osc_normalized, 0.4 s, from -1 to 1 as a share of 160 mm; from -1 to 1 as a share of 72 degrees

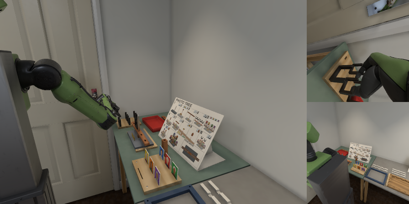R 536 -519 117, -5 -63 -77, 100 -8 0, 13, tips 15 27 124, 15 67 126, 6 43 74, -10 40 66. Base. Camera -669 -279 558, 88 -39 -28, -41 -91 -3

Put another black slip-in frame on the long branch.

[0.003, 0.000, -0.146, 0.015, -0.001, 0.007, 0.73, 0.000, 0.000, 0.000, 0.000, 0.000, 0.000, 0.000, 0.000, 0.000, 0.000, 0.000, 0.000, 0.000, 0.000, 0.000]
